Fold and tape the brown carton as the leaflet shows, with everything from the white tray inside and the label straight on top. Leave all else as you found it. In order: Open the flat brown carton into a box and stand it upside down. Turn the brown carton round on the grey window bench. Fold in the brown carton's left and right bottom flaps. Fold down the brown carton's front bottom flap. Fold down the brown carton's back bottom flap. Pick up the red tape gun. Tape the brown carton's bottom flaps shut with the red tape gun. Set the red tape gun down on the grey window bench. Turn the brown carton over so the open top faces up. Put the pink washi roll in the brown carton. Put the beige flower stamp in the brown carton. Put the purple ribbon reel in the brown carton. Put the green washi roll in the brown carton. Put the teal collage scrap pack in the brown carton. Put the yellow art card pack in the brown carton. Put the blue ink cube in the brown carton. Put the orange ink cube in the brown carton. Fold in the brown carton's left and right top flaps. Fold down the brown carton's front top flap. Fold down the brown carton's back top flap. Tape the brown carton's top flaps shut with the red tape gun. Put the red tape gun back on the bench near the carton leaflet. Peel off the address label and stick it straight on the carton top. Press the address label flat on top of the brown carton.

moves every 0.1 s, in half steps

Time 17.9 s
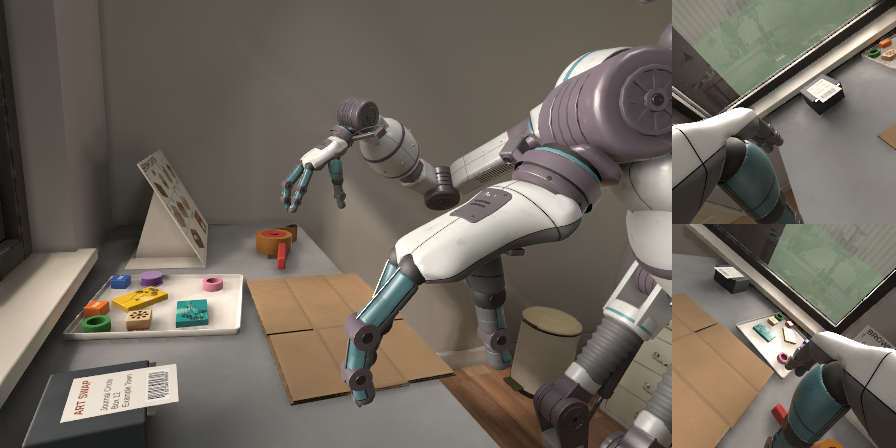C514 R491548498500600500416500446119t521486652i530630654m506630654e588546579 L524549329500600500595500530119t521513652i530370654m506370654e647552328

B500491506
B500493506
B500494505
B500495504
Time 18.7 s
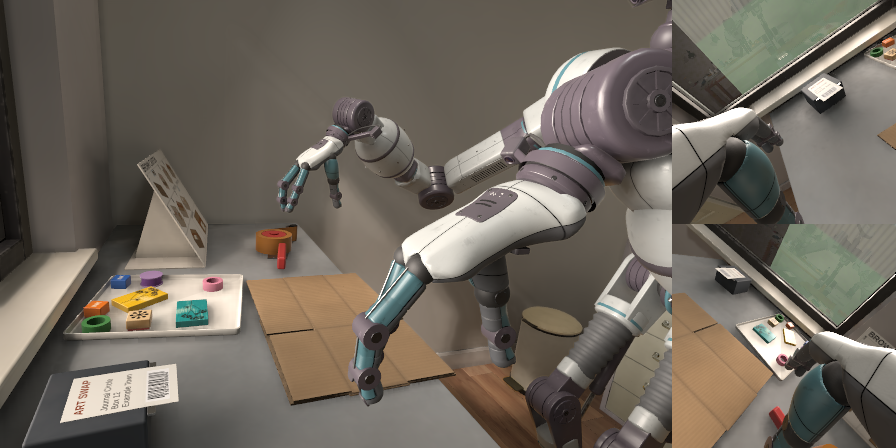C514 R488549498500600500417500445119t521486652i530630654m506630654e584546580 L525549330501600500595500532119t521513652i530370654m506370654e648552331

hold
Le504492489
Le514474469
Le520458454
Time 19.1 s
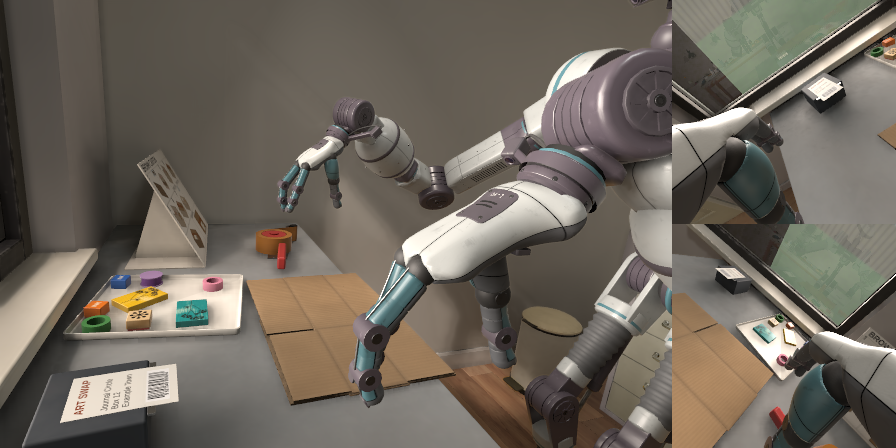C514 R488549498500600500417500445119t521486652i530630654m506630654e584546580 L525549330501600500595499532119t521513652i530370654m506370654e649550328

L500498500e522450450
Le522448453
Le521448456
Le518450461
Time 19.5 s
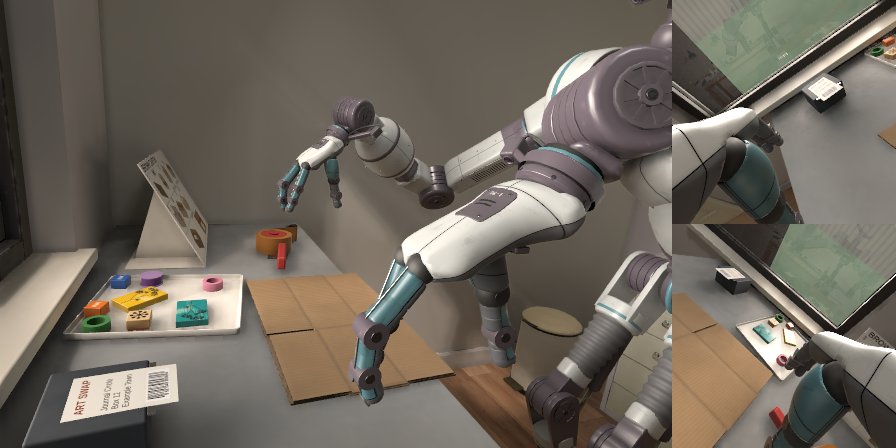C514 R488548498500600500417500445119t521486652i530630654m506630654e584546580 L526549330501600499595499532119t521513652i530370654m506370654e654539319

hold
hold
hold
hold
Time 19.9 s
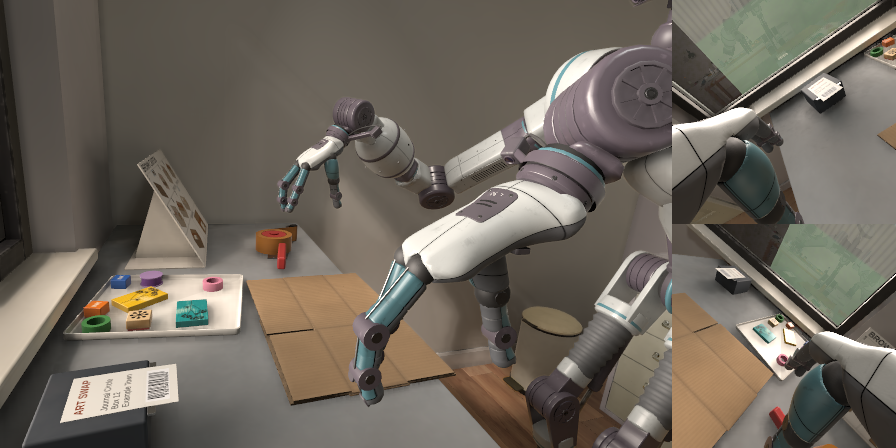C514 R488548498500600500417500445119t521486652i530630654m506630654e584546580 L526549330501600500595499532119t521513652i530370654m506370654e655536316

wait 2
Rt511506502i500505498m500502500
Rt549536500i502514494m500514498
Rt572573482i505532481m500533491
Rt558601457i507541470m500543482
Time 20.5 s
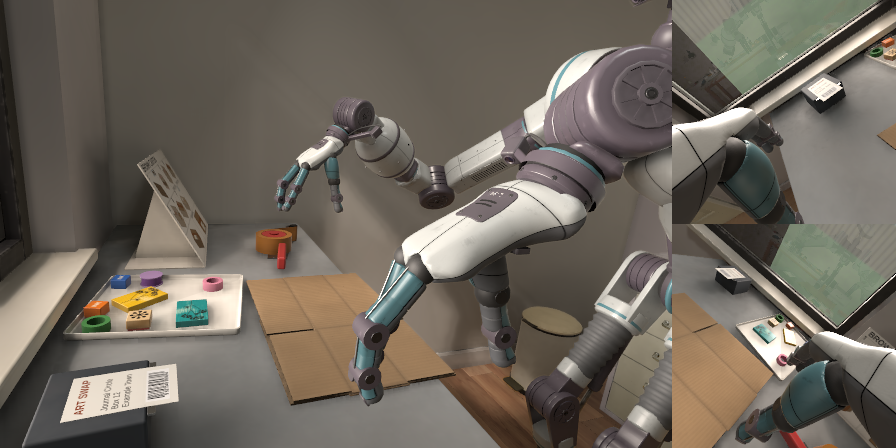C514 R488548498500600500417500445105t572520651i532644647m506647652e584546580 L526549330501600500595500532119t521513652i530370654m506370654e655536316

Rt507604442m501537480
Rt479570458i503516485m501525481
Rt482531480i501507493m500513488
Rt489508496i498497503m500502498
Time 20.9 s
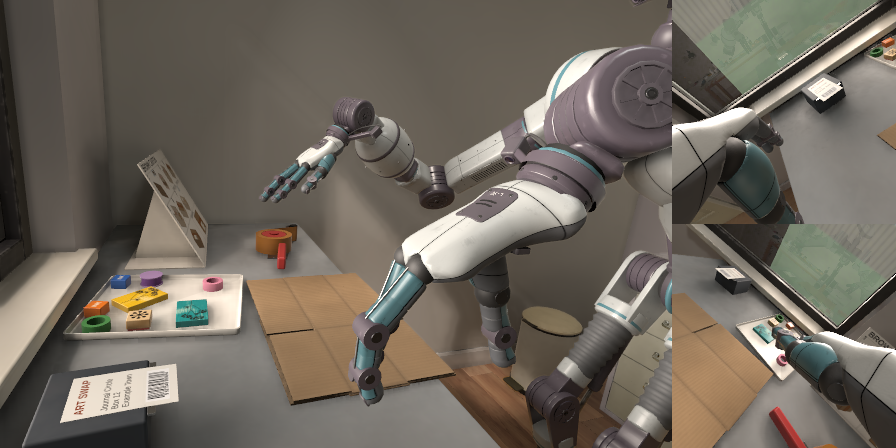C514 R488548498500600500417500445037t581622595i537671627m506687628e584546580 L526549330501600500595500532119t521513652i530370654m506370654e655536316

Rt495490509i491467523m499470520
Rt487473515i488424533m499404521
Rt476456512i493404521m502377475
Rt462447498i498425504m503410445
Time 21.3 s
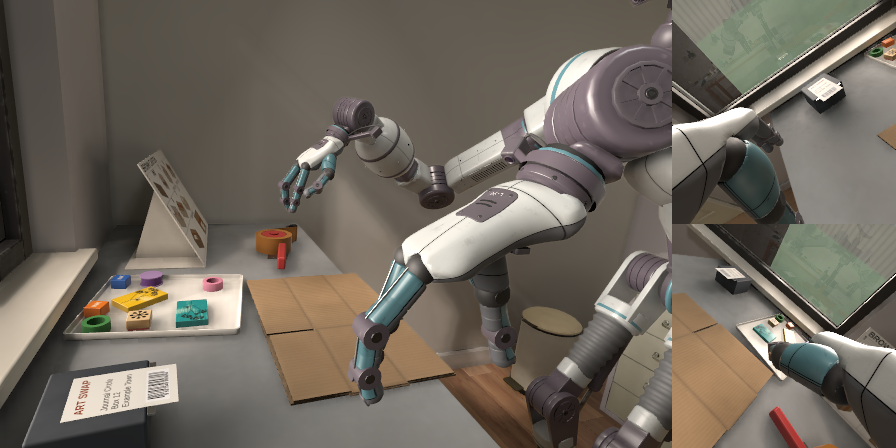C514 R488548498500600500417500445000t564598610i525601659m505590646e584546580 L526549330501600500595500532119t521513652i530370654m506370654e655536316

Rt467458492m503464452
Rt480478492
Rt490493494i501497499m500498492
Rt497499497i501502501
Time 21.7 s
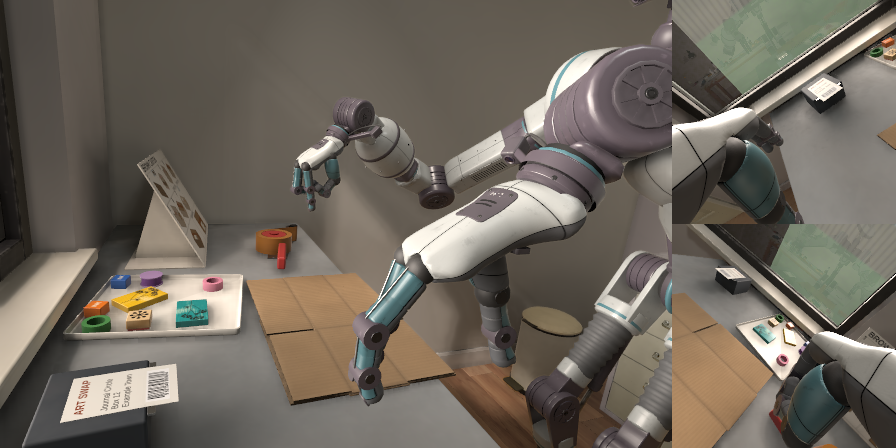C514 R488548498500600500417500445000t533556604i525564655m508554597e584546580 L526549330501600500595500532119t521513652i530370654m506370654e655536316

Ri502507502
Ri502507502
Ri503507502
Ri502507501
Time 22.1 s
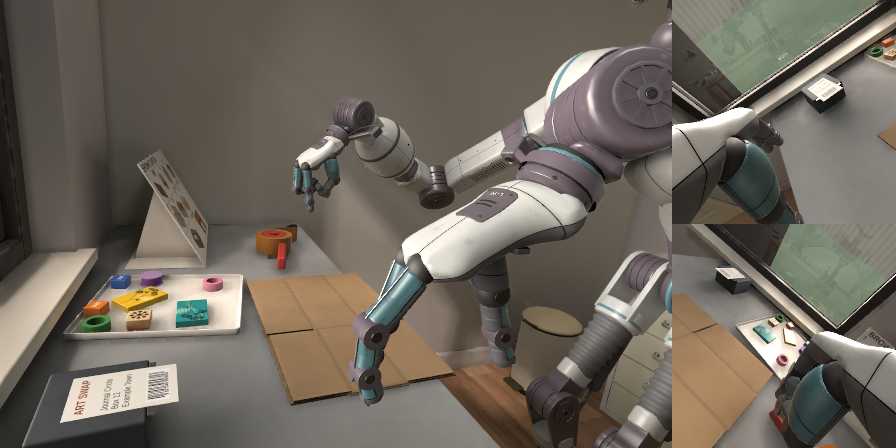C514 R488548498500600500417500445000t533556603i528571657m508554593e584546580 L526549330501600500595500532119t521513652i530370654m506370654e655536316

Ri501507501
Ri501507501
Ri500507501
Ri500507501
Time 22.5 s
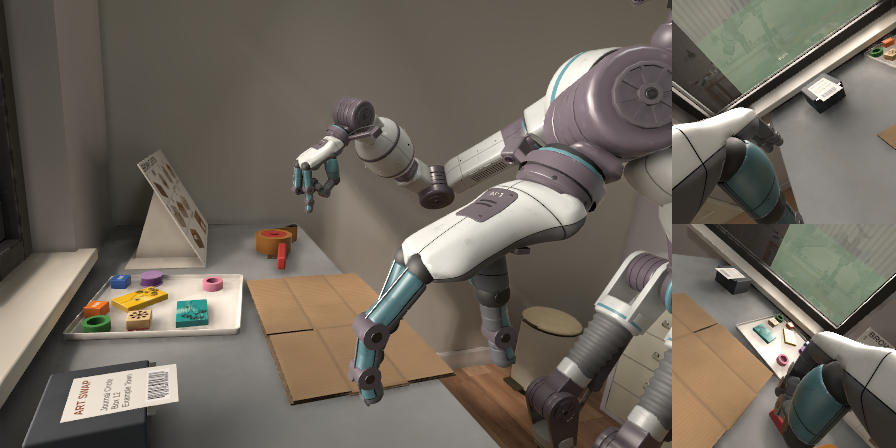C514 R488548498500600500417500445000t533556603i529575658m508554593e584546580 L526549330501600500595500532119t521513652i530370654m506370654e655536316

Ri500507501
hold
Ri500507501
Ri500507501
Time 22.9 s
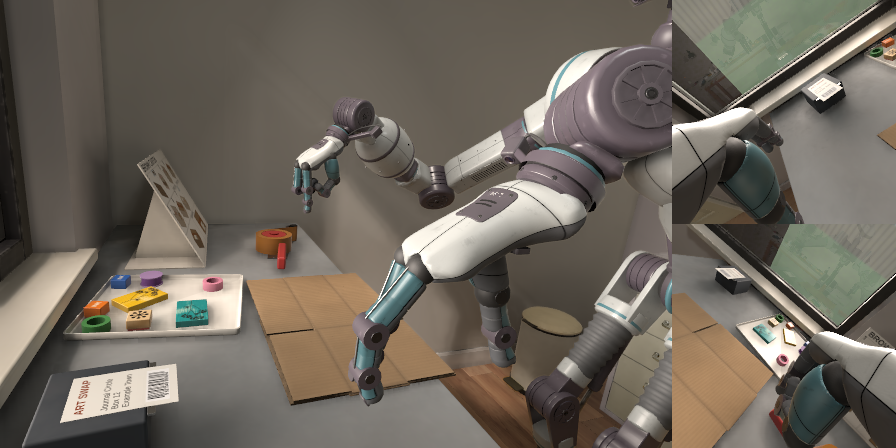C514 R488548498500600500417500445000t533556603i529580659m508554593e584546580 L526549330501600500595500532119t521513652i530370654m506370654e655536316

Ri500507501 Lt500499500i500501500m500501500
R500516500i501507500 L502512529t500496501i500504501m500504500
R501540502i501507500 L507530568500498500500t500493501i500507501m500508500e497522512
R501556502i500507500 L510542595500496500500t500491501i500509501m500510500e494534522
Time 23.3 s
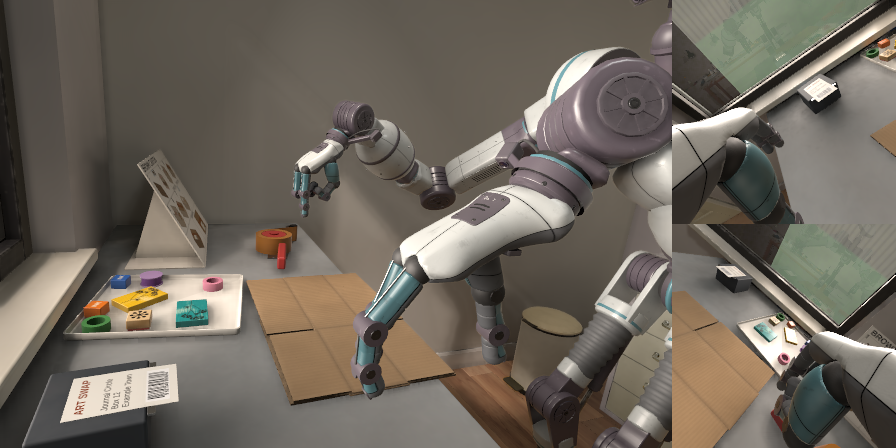C514 R489552498500600500417500444000t533556603i530589659m508554593e585547581 L526552336500600500594500533114t522509653i530375655m506374654e655538317

R500556503i500507500 L511542603500494500500t500490500i500510500m500510500e489538529
R500554503i500507499 L508538602t500490500i500510500m500510500
R501558502i500507499 L511544600500496500500t500490500i500510500m500511500
R503558500i500507499 L510542598500496500500t500494500i500502500m500503500
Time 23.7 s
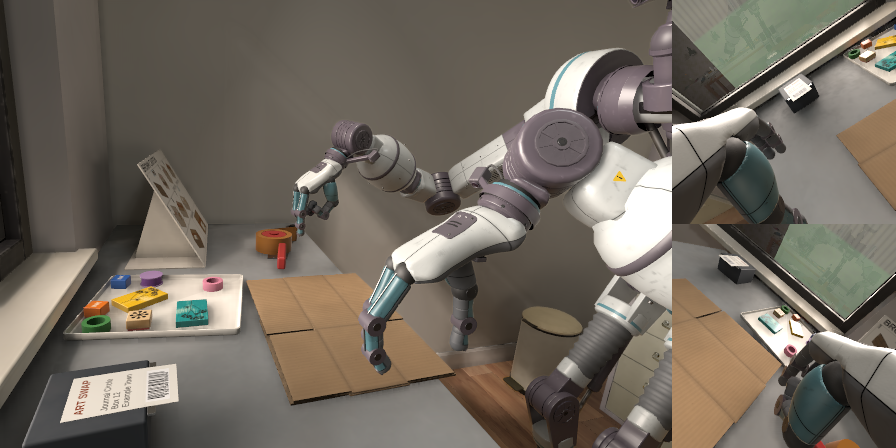C514 R489564498500600500417500445000t533556603i530598658m508554593e590551581 L528561357500600500593500536088t522497653i530388655m506388654e652546324

R501556502i500503499 L510544598500496500500t500499500m500501500
R501556502i500500499 L507552588500496500500t500498500i500501500m500502500
R500556500i500497499 L508560572t500494500i500503500
R502558499i500496499 L506574551502498499500t499500500i500499500m500501500e509532528
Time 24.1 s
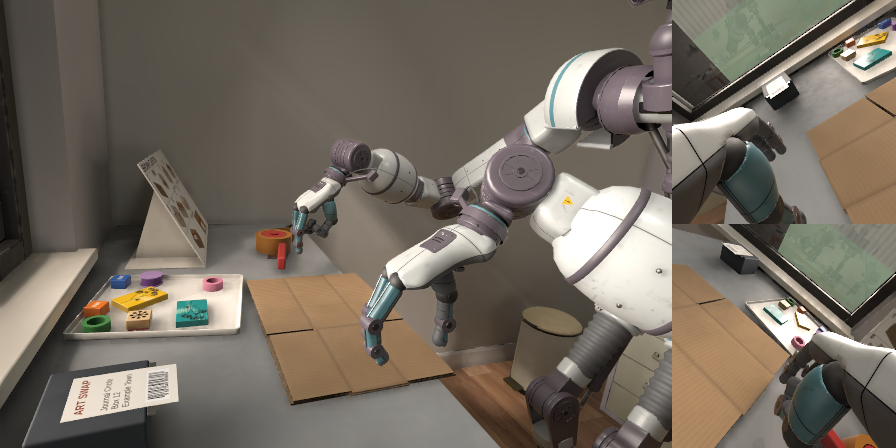C514 R489576498500600500417500445001t533556603i530599657m508554593e594555581 L530571376500600500592500539081t522492653i530390655m506391654e650555333

R502556499i500495499 L503586530t499500500i500501500m500501500e519528521
R502540499i500495499 L501568514t500501500i500502500e518520514
R500518500i500495499 L502532506500500500500
Ri500496499
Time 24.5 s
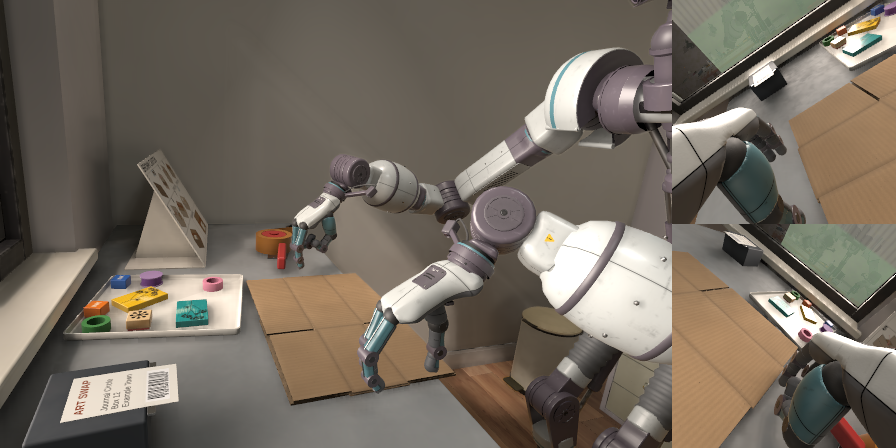C514 R489585498500600500417500445000t533556603i530594656m508554593e597557580 L530584380500600500592500540080t521492653i530391655m506391654e652559336

Ri500497499
L500502500
R500512500 L499514498
R502530499 L499530498
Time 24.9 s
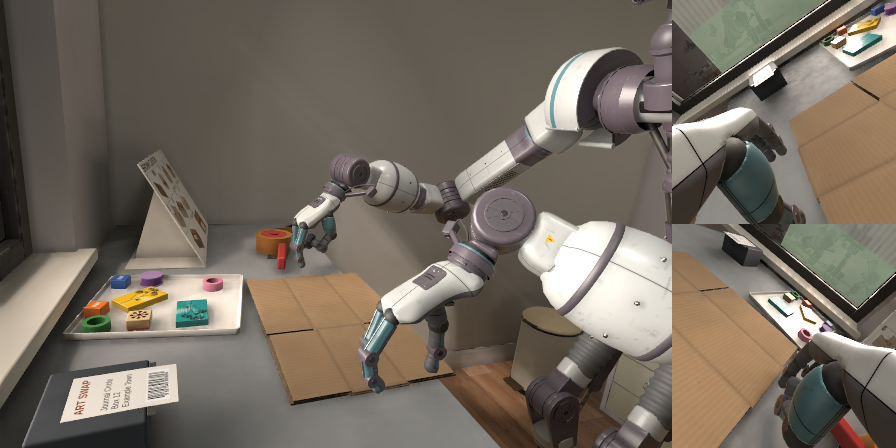C514 R489585498500600500417500445000t533556603i530590655m508554593e597557580 L530585380500600500592500540080t521492653i530392655m506391654e653560337

R503538500502502499500 L500536500
R503532500 L500530500
R500518500500500500500 L500518500
hold
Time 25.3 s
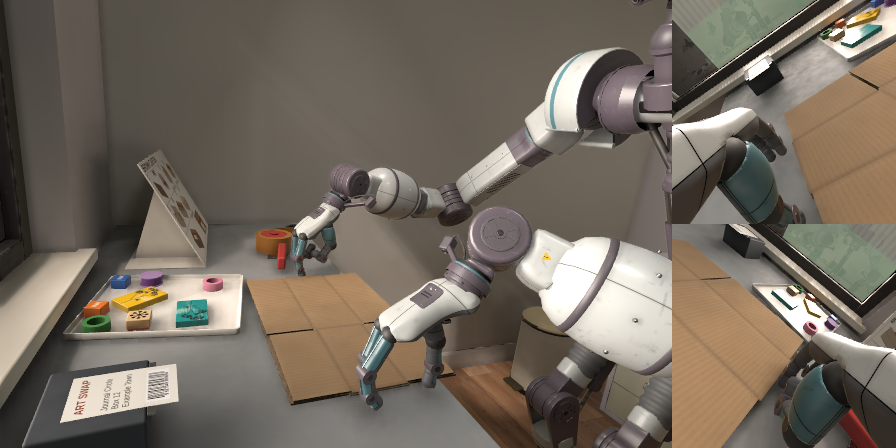C514 R489592498500600500416500445000t533556603i530590655m508554593e599559579 L530591380500600500592500540080t521492653i530392655m506391654e654562338

hold
R500504500 L500504500
R500508500 L500508500
L500508500
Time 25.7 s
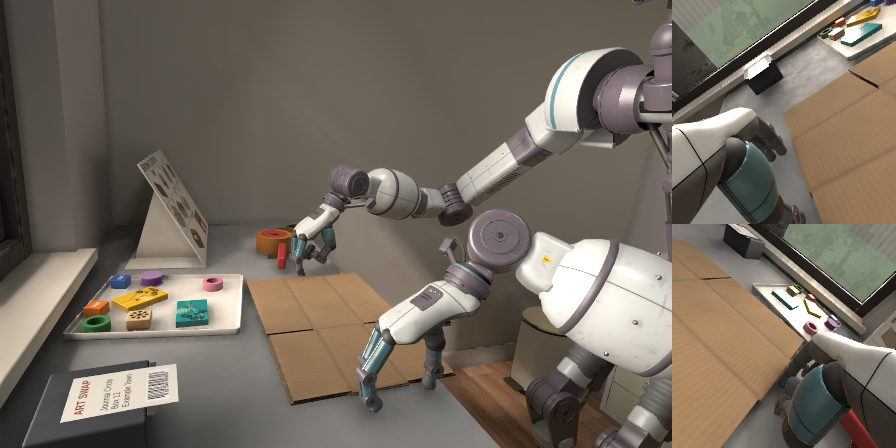C514 R489592498500600500416500445000t533556603i530590655m508554593e599559579 L530592380500600500592500540080t521492653i530392655m506391654e655562338

hold
R502506499i501501500
hold
Ri501501499
Ri501502500 L500504500
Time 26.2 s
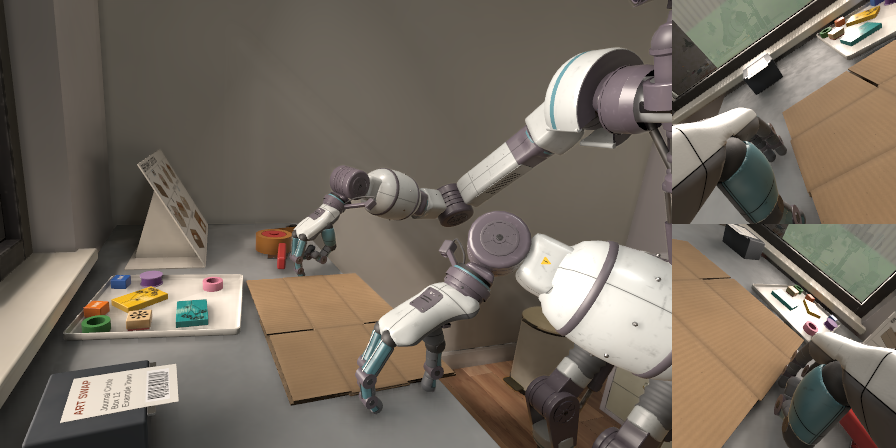C514 R489592498500600500416500445000t533556603i530590654m508554593e600560579 L530593380500600500592500540080t521492653i530392655m506391654e655562338

L500508500
Ri500501501
hold
R500506500i499500501
Ri499500501
R502506499i499500501
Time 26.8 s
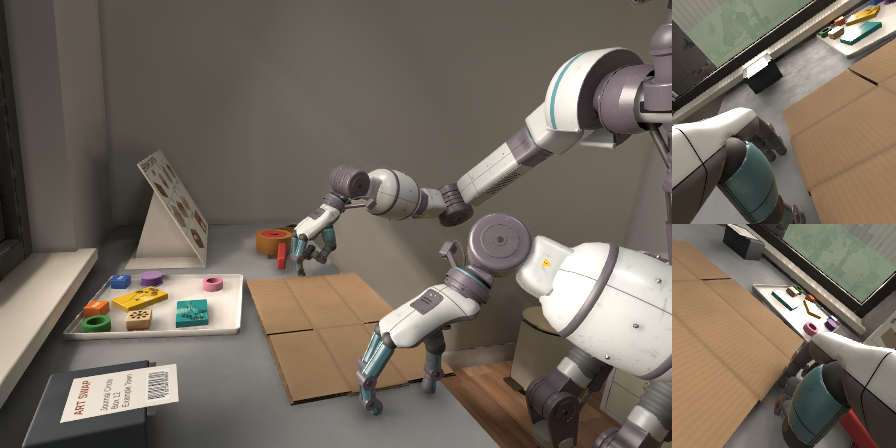C514 R489592498499600500416499445000t533556603i530589655m508554593e600560579 L530593380500600500592500540080t522492653i530392655m506391654e655562338

R502506493 L496504508t500501500
R505506486i500501500 L494502515
R507506482 L490502520
R508504481i502503499 L490502520
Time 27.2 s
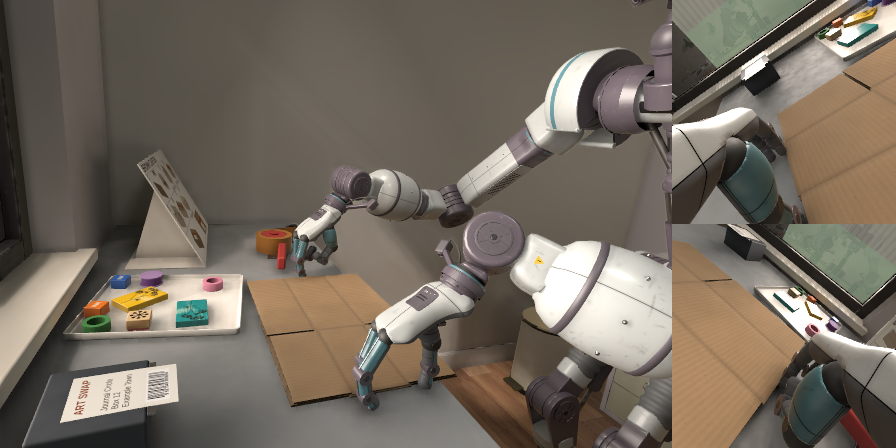C514 R490592496500600500416500445000t533556603i528588655m508554593e599560578 L529593383500600500592500540080t521493653i529392655m506392654e654563340

R507500480i503504499 L492502519
R507496477i505506499 L493504520i502500500
R509490473i505509500 L493504523i503500500
R511484471i506513502 L494504525t505500500i506500500
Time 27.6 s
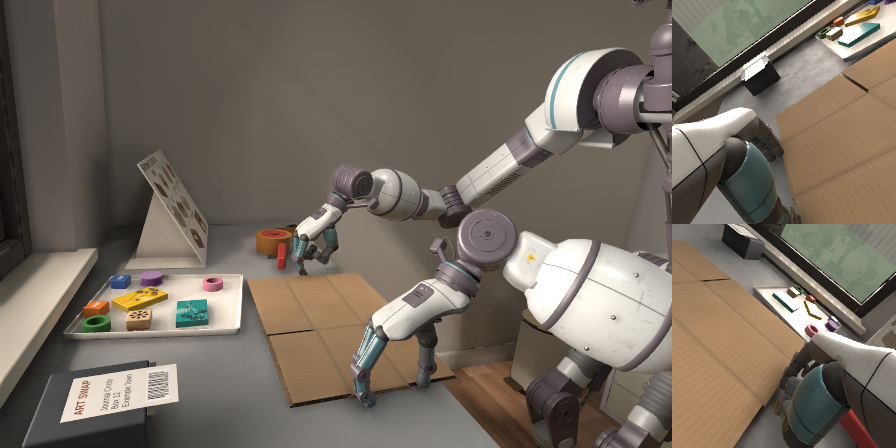C514 R490591495500600501415500447000t533556603i528587653m508554593e599561577 L528593384500600499591500541080t516492653i524392654m506391654e652564342

R513480467i505511502 L492504526503508500500t507500500
R512476466497490500500i505509502 Lt509501501i509501501
R512472466496484498500i505507502 L494502525507512500500t510501501i510501501e494494495
R508470468496476498500i505505502 L493500523512514496500t512501501i511502501
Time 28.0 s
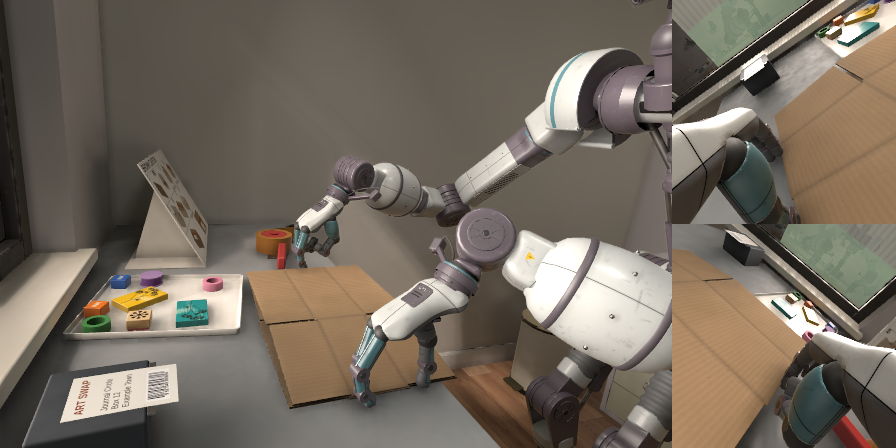C514 R490584493499600501416500445000t533556603i526588654m508554593e597560577 L528593384502600499591499541080t516491653i523390654m506391654e651563341

R505472471498466497500i505506502 L492498519517512492500t513502501i512502501
R502474476498460497500i505508502 L491496517521506491500i513503501
R500478480498456497500i505512502 L492494519524500489500t512502501i513503501
R501482484498454497500i505515502 L492492519527492486500t511501500i513504501
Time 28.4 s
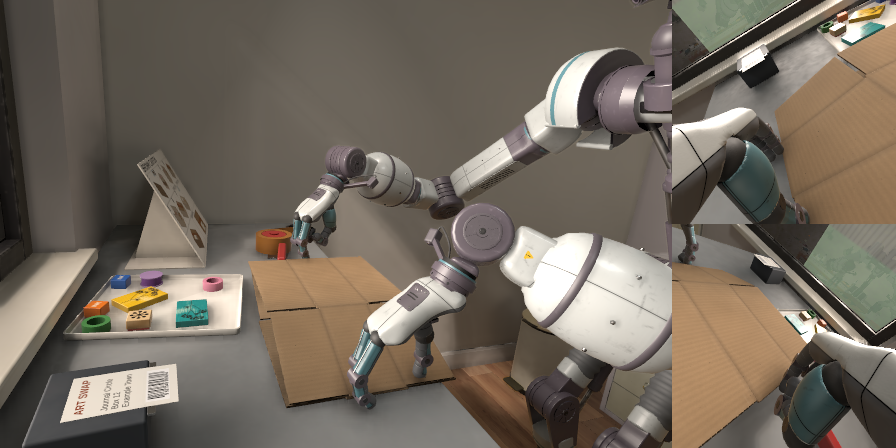C514 R489578492499600501431500427000t533556603i527582653m508554593e592554579 L528592383508599512589488544084t528493654i526387654m506391654e649562341

R497482487498456497500i505515502 L493492518527488489500t498498500i507505501m500501500
R496482485498460497500 L495494516528484491500t493492500i504509501m500503500
R496482485497462500500i505515502 L497494515528482494500t494487500i503513501m500505500
R496484485497464500500i505515502 L497494512528480496500
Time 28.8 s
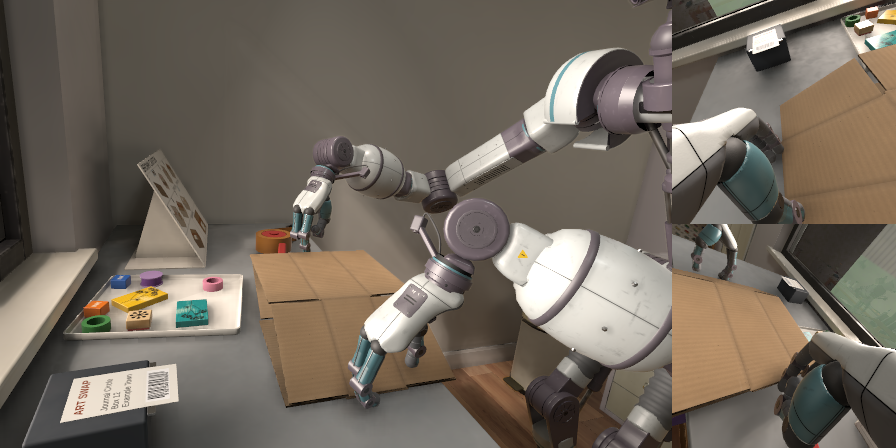C514 R487573492499600499452499412000t533556603i529583653m508554593e586549579 L527590385509595530579474556072t523484654i526387654m506394654e647564345

R497486487494468499500i506515502 L497494510528478496500t498506499i503506500m500498500
R499486486491470502500 L496492511529478498500i503506500
R499490486491470502500i503515502 L496494511530478500500
R499490486490472503500i500515502 L496494511528478501500i504509501m500498501
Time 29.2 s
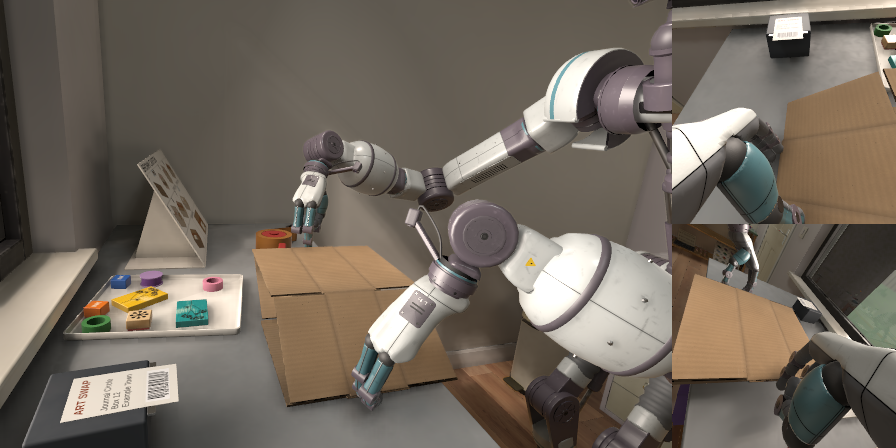C514 R486569490498600494471493404000t533556603i532584653m508554593e582547577 L526588386503587549566462565082t521491653i525385653m506392654e648568349

R498490484488472501500i497515502 L495496509530476502500i505511501
R498492484488474501500i496515502 L495496509531478504500i506512502
R497494482487474500500i495515501 L496498508532478506500i506513501e523522523
R497496482487474500500 L496498508532480506500i506514501
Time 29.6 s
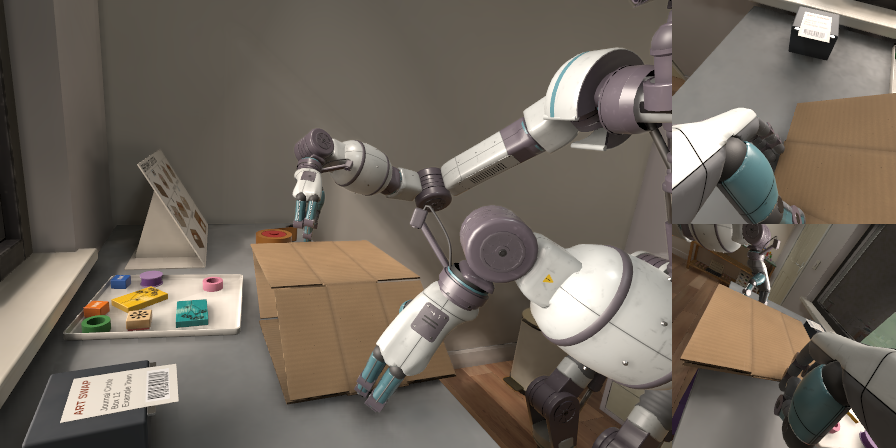C514 R486567488499599484489484402000t533556603i527584653m508554593e579547574 L525586386489576564554451568082t521492653i528387654m506391655e652573354

R497496482487476500500i500515502 L496498508534480504500i506515501
R497496480488476501500i505515502 L495498506535482506500i506515501
R499498478489474499500 L495498506535484509500i504515501
R499500476489472499500i505515502 L496498505535486509500i503516501
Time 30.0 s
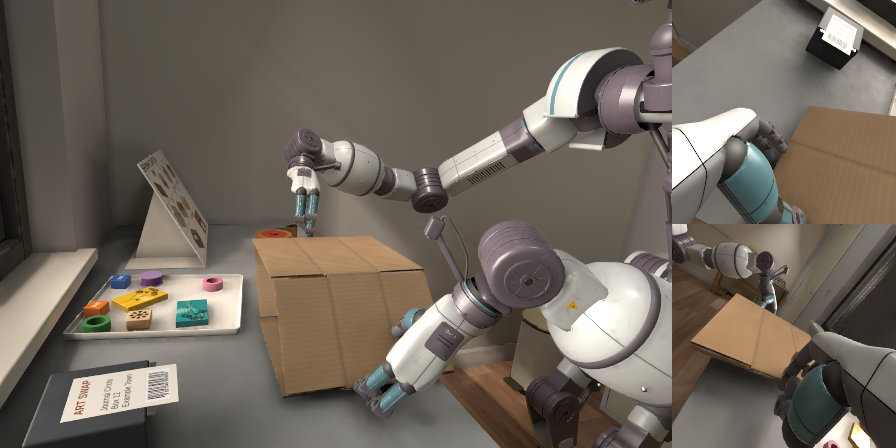C514 R485564485501597475504475403000t533556603i529584653m508554593e575547568 L524585386477562575547440565082t521492653i532388654m506391655e657577359

R498500471486472498500i506515502 L496498505533490507500i501516500
R500500467485470497500i505515502 L496496505532496508500i500516500m500500499
R504498462484470495500i503515502 L496492505530500510500i500516500
R507500457481474495500i499515502 L496490505531502511500m500501500
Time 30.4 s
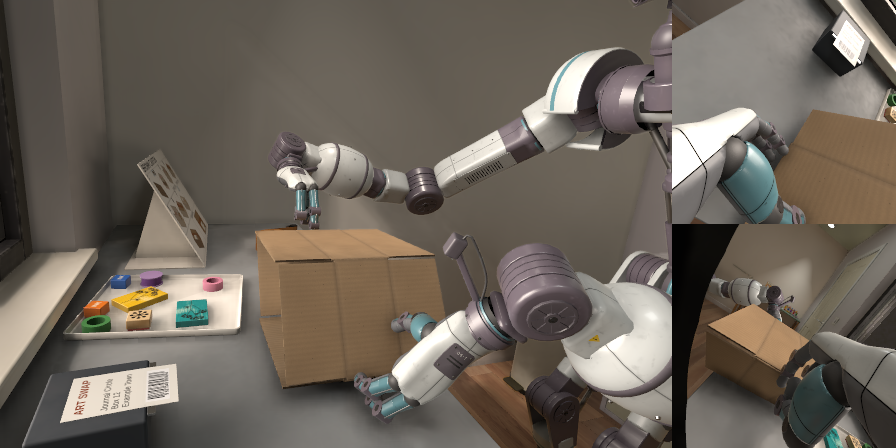C514 R485561479511592463525461411000t533556603i533590654m508554593e569546559 L523582385468543585547430553079t521493653i533397655m506391654e661581364

R509502453478480494500i495513501 L498488504531502511500i499512500
R511504451480486493500i495508501 L499488498527502509500i499508500
R517514449481494492500i495502501 L498492497522502509500t500496501i499505500
R518526448482498493500i497494501 L499496496519500508500i499503500
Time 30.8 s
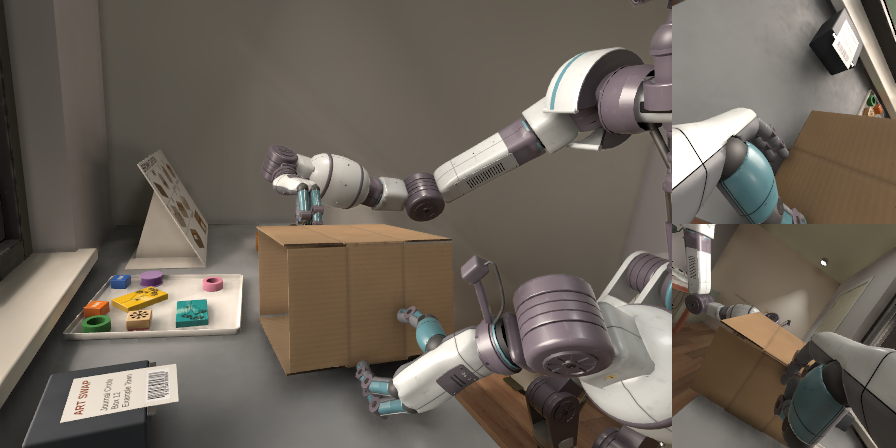C514 R488561469519584449529445421000t533556603i527595655m508554593e567550550 L523579384467524591552424538080t521496653i531400655m506392655e663583367

R520542447484500495500i498492500 L501502494516498508500t501493501i499500500
R518544448484500495500i499494500 L503502490513498507500i499499500
R517546454484500495500i499497500 L504502489513498507500t501495501i500498500
R516550458485500494500 L503502488515498506500i500497500
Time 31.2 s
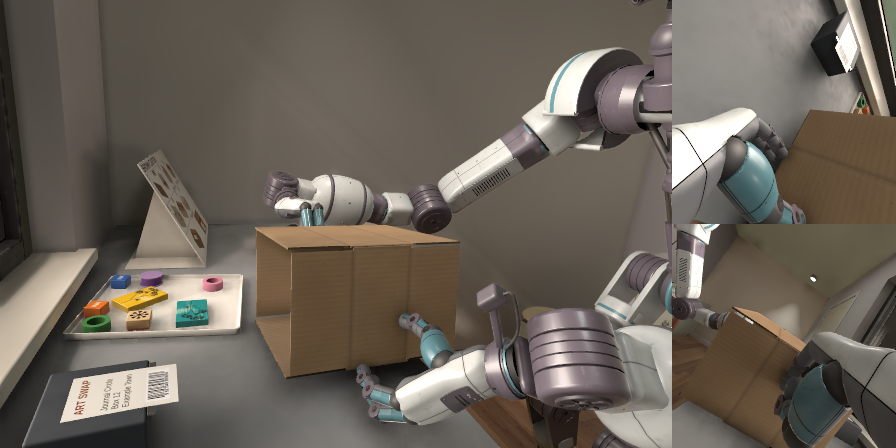C514 R491570459523576439527435429000t533556603i525585655m508554593e571557543 L524579382466512593555422530076t521491654i530397655m506392655e665584370

R515554461485500494500 L505504486519500508500t501497500i500497499
R515556463485500494500 L505504486520500507500
R509540475489500496500 L502506493514498505500i500498500
Lt500501500
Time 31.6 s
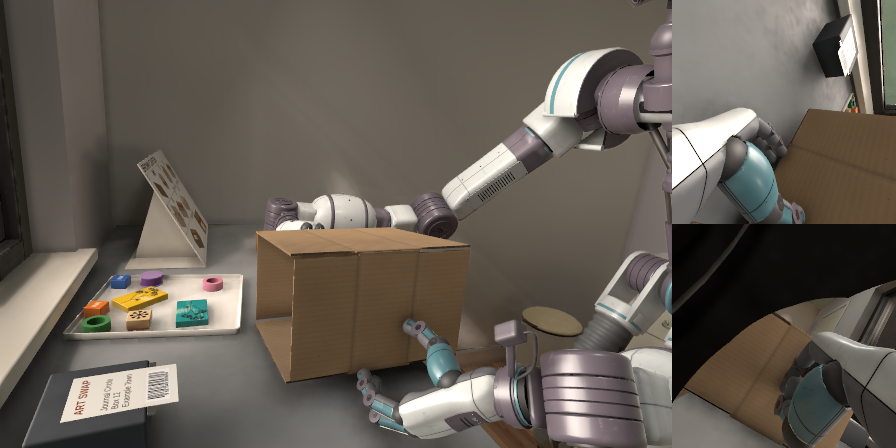C514 R493578454526569433524428435000t533556603i525583655m508554593e574562536 L525579379465500594559422522075t522489654i530394654m506394655e666586373

R502502496 L500502503t500502500i500498500m499498500
Ri500504501 Lt500503500
Li501498500m499497500
R502502493 L499502506t500503499m499497499
R504502492 L497502510t500503499i501498500
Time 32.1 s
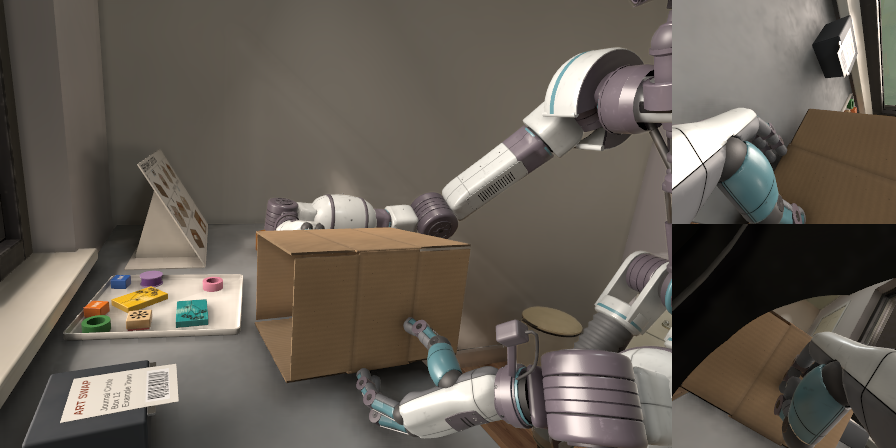C514 R493578454525569432524428435000t533556603i526582655m508554593e574562536 L525579379465500594559422522077t522491653i530393655m506392654e666586373

R503504490 Lt500503500
R503502490 L496502508t499503500
R503492490 L496490508500502497500t499503500i500497500
R503476490503500498500 L497476510501502494500t499502500m499497500
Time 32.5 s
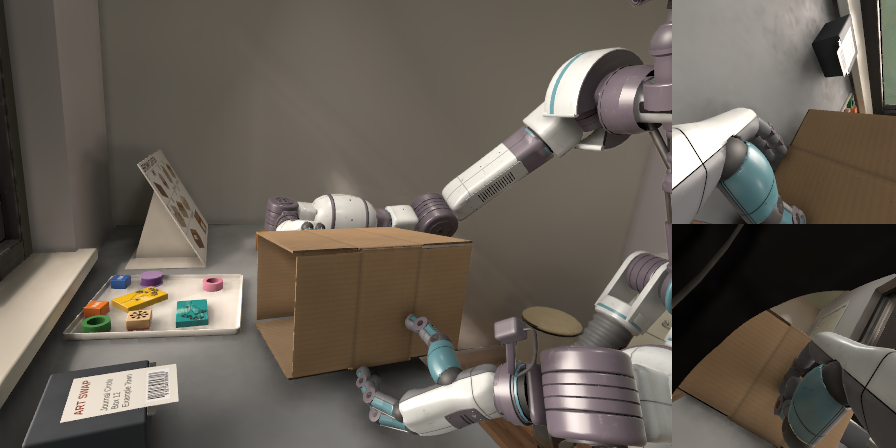C514 R494577453526569432524428435000t533556603i526579654m508554593e574562536 L525578379465500594558422521082t521493653i530392655m505391654e666586373

R501460492506500485500 L496458508505500486500m500499500
R501454489509500475500 L496450505509500475500m501501501
R500458487511500471500 L498452504508500468500t501497501i499499500
R502466486511502469500 L497458502508500468500i499500500
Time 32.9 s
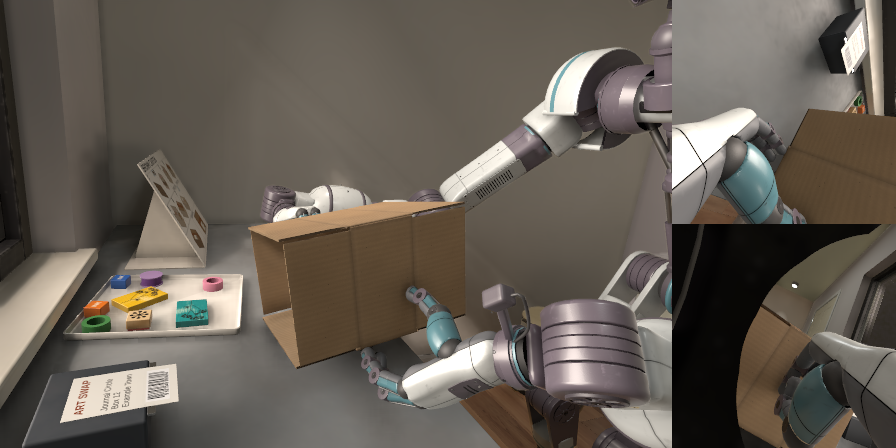C514 R494568452538568437511429430000t533556603i526577654m508554593e571559535 L525568379465499594544411515086t521498653i530390654m506391655e661583368

R502470486511502469500 L497464502508500468500t501495501m500501500
R502470486511500469500 L495466504508502468500t501493501
R500472487510500470500 L495466504507502467500t501492500
R502476486510500470500 L495470504507502467500t501491500i501501500
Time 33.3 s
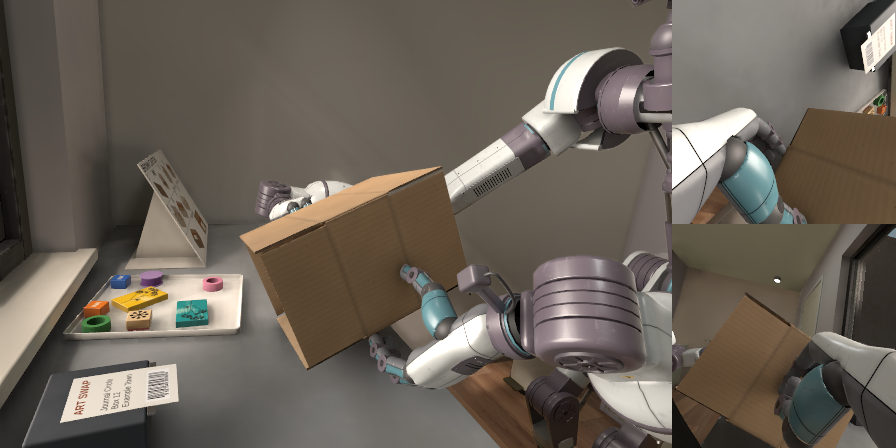C514 R494562450552563442496434425000t533556603i526575653m508554593e568556534 L524561378466499594523403507086t521497653i529390654m506391655e653578362

R502478486511500469500 L496472505507502467500t501490500i501502500
R502480486511500469500 L496474505506502468500
R502482486511502469500 L495476504506502468500t500490501i500504501
R503484485511502469500 L494478505506502468500t500489501
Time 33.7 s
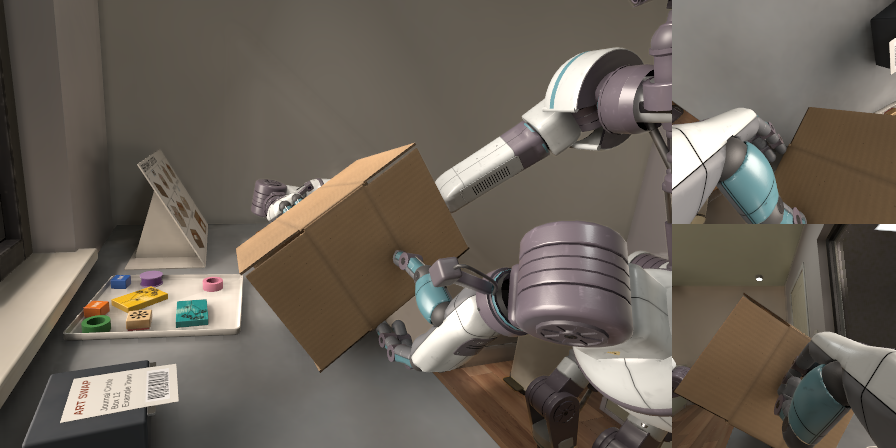C514 R494558449565554446481443420000t533556603i526574653m508554593e566554532 L524556377466499594501400499085t521495653i530389655m506391655e645573358

R503486485511500469500 L494482505506502468500i500505501
R502490486510500470500 L494484505506502468500t501488501i500505500
R503492485510500470500 L494488505507502467500
R503496485511500469500 L494490505507502467500t500490500
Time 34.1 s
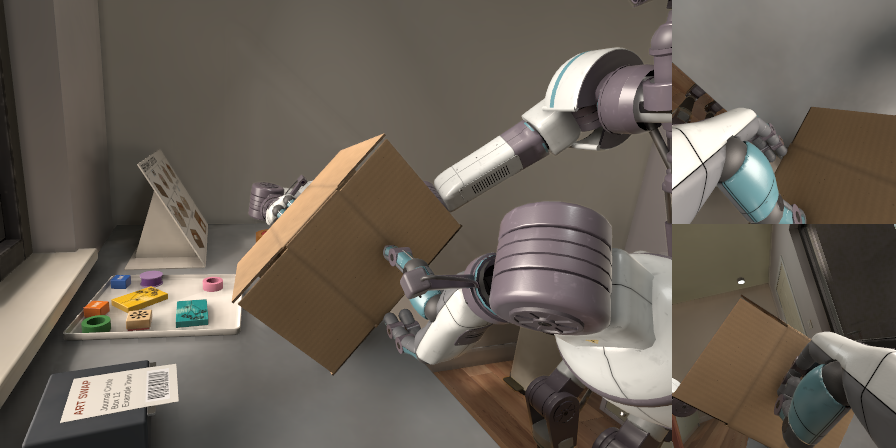C514 R495556448576541450469455416000t533556603i526572652m508554593e565553530 L523552376465499594479403491079t522492654i530393655m506392655e638568356

R503498485511500469500 L494492505506504468500
R503500485511500469500 L494496505506504468500
R503502485511500469500 L492498506506504468500
R503504485511500471500 L491502505504504466500i500501500
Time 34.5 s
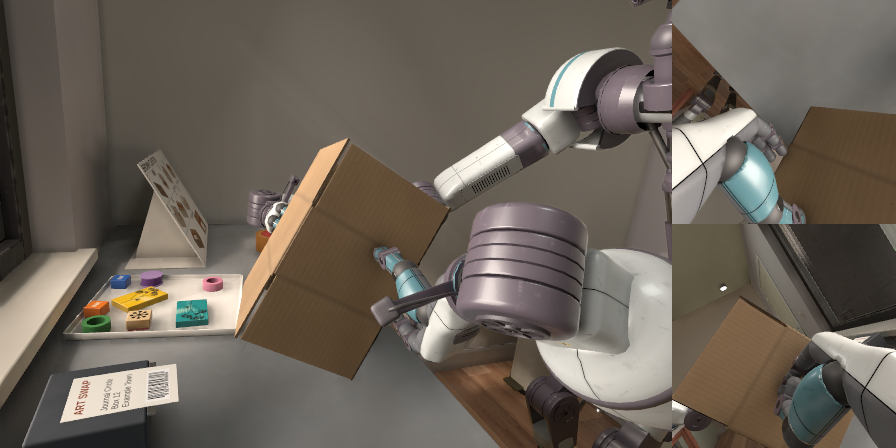C514 R495556447584527452461469413000t533556603i526571652m508554593e564553529 L522551375466499594458411484078t521491653i530393655m506392655e632563355

R503508485511500471500 L491504505506504468500t500493500
R503510485511500469500 L492508503507504467500
R503512485511500469500 L491512505507506467500
R503516485511500469500 L491512505506506468500i500500499
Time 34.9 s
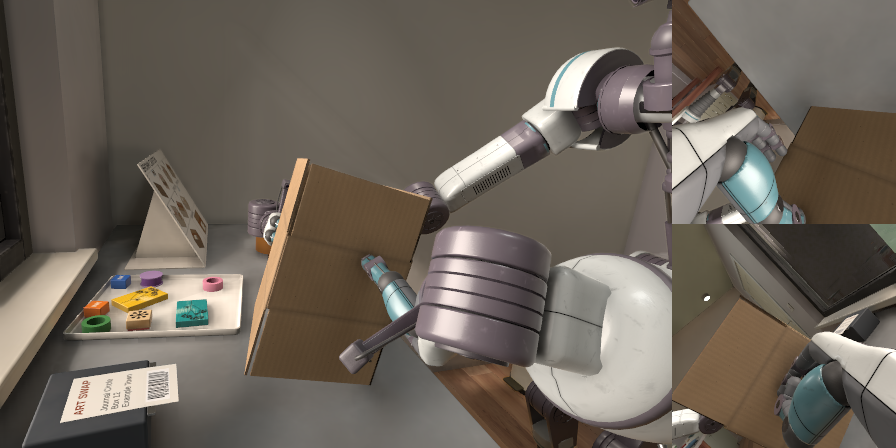C514 R495558446588512453455485412000t533556603i526571652m508554593e564553527 L521553373466499594439424478078t521491653i530393655m506392655e629555347

R503522485511500469500 L491518505506504468500t500493500
R503526485511500471500 L492526503504504469500i500499500
R505524486507500482500 L494526505503506478500t501494500
R504520489503500490500 L497524510
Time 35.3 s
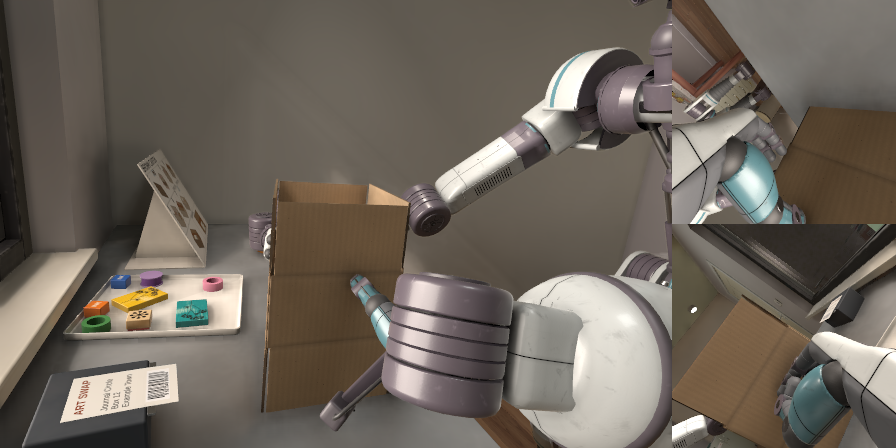C514 R495563445588499453453498412000t533556603i526571652m508554593e565554525 L520557372466500594427437474079t522492653i530392654m506392655e626549343

R504512489 L497514512
hold
Lt500492500i500499500
hold
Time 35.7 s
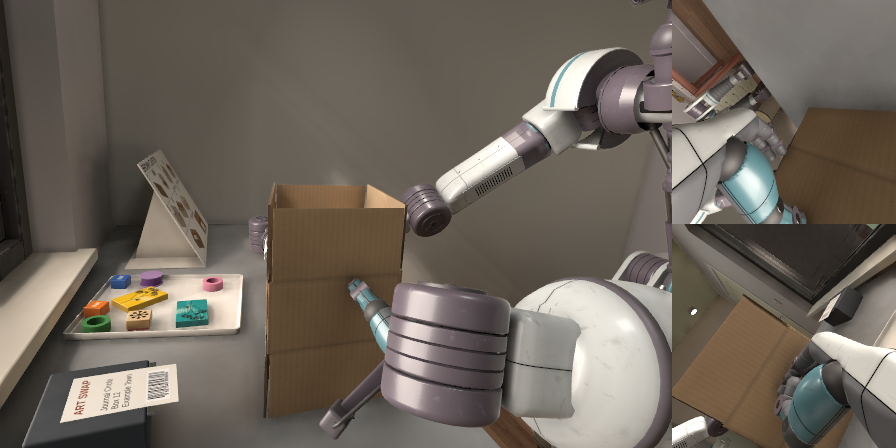C514 R495563445588498453453498412000t533556603i527571652m508554593e565554525 L520558372466500594427437474081t522493653i530392654m506392655e626549342

R504502495 L499502511e495488491
R497502510 L504502495e501480479
R491502527 L509502475t500491500e504476472
R486502541 L514502462e505474471
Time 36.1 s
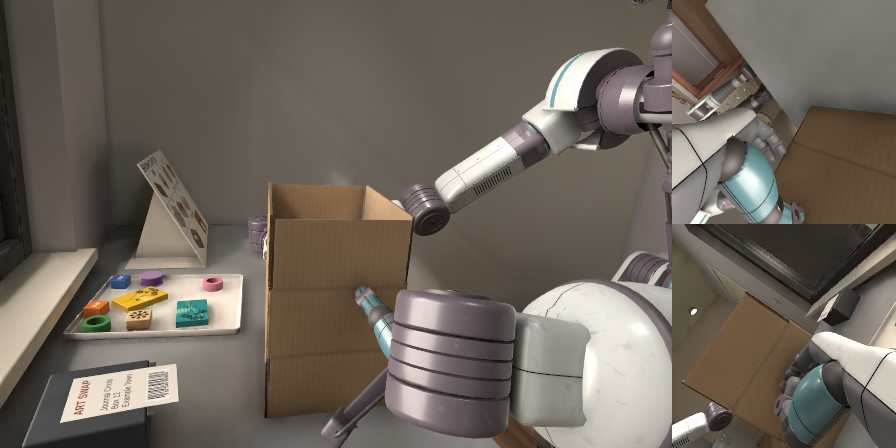C514 R493564449588498453453499412000t533556603i525585656m508554593e564554526 L521559368468501595426437475074t521486653i530391654m506392655e627546339

R486500544 L514498459t500502500i500501500e508472471
R491498527 L509498473t500506500e505482481
R497500510 Lt500506500
Lt500504500
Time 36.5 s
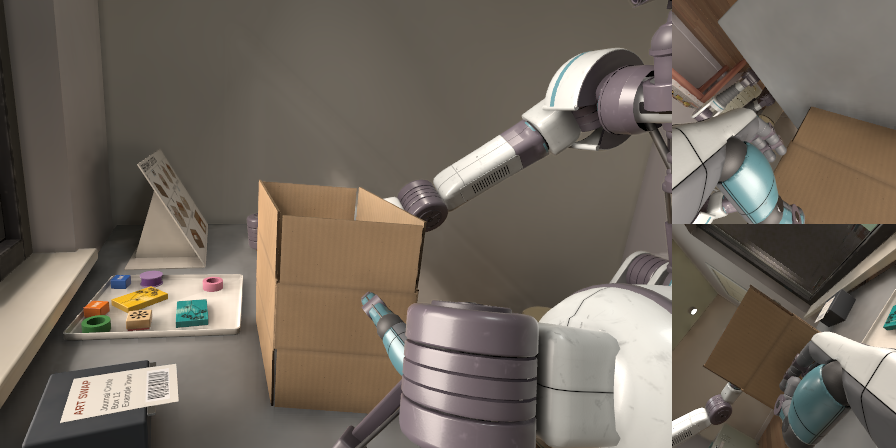C514 R492564453588499453453499412000t533556603i525586656m508554593e563552528 L523559364468501595426437476078t521490653i530391654m506392655e628543335

hold
hold
hold
R500492503502498509500 L499492496493510508500i500501500e493472485
R498484507503498518500 L497484492485520517500e485448471
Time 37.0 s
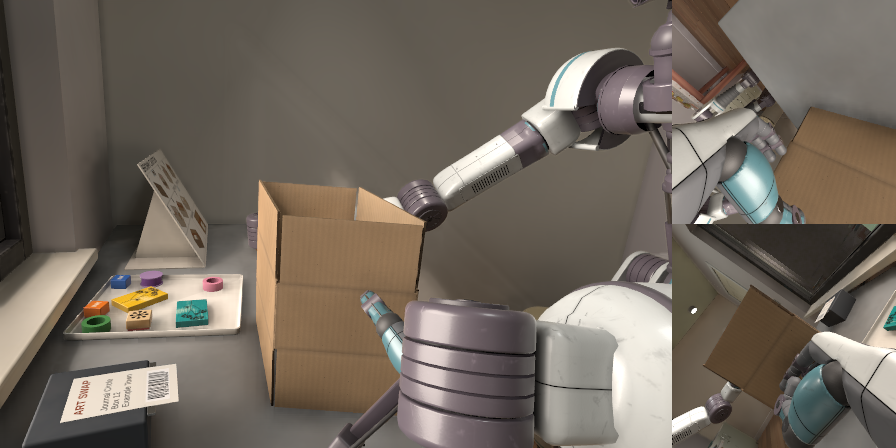C514 R492564453589500454454498411000t533556603i525587656m508554593e563552528 L523559364471502596426435479080t521492653i530391654m506392655e628541334

R496476508504496522500 L497478490481524522500e483438468
R499482508504496522500 L501484494480526523500e485446474
R498478507504496522500 L498480491480526523500e486448478
R498482507504498522500 L497480492481524522500e485450481
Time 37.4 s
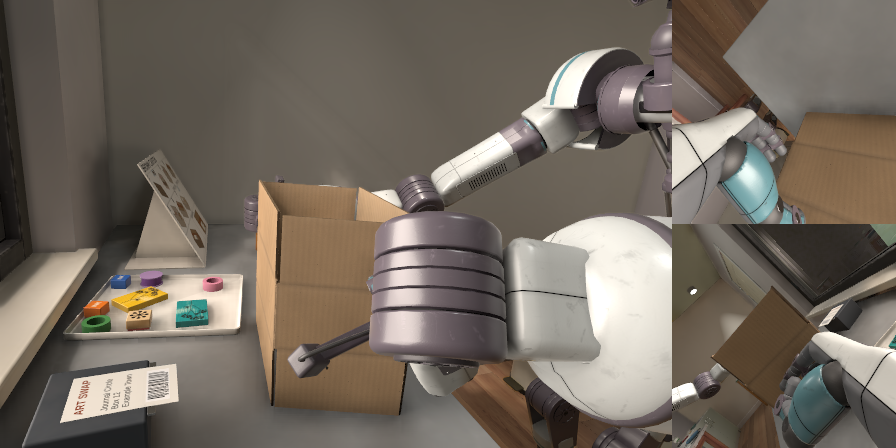C514 R491560455589516457457494410000t533556603i525587656m508554593e561549531 L523555362488512599437423502080t521492653i530392654m506392655e624529328

R498480507503498520500 L498480494481524522500e489446476
R498478507503498520500 L499478496480524523500e491438469
R498474504503496520500 L498476497480526523500e495434471
R497470502503496520500 L499472498481524522500e495430471
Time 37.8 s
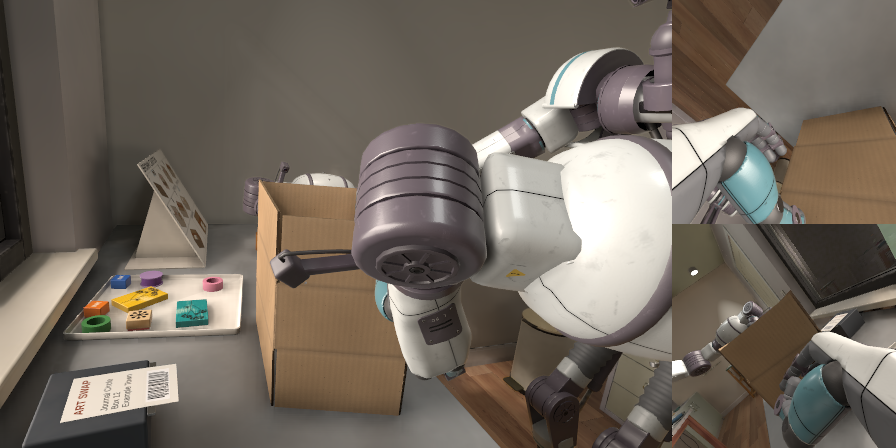C514 R491556456586530459460490409000t533556603i525587656m508554593e560547534 L523551361503525597452415523080t521492653i530392654m506392655e623517322

R497466500503498523500 L497468502481524522500e498428474
R498462497504498522500 L498468504481524522500e499428476
R499460496503498520500 L498464507480526523500e498434481
R499460496503496520500 L499466506480524523500e501450484
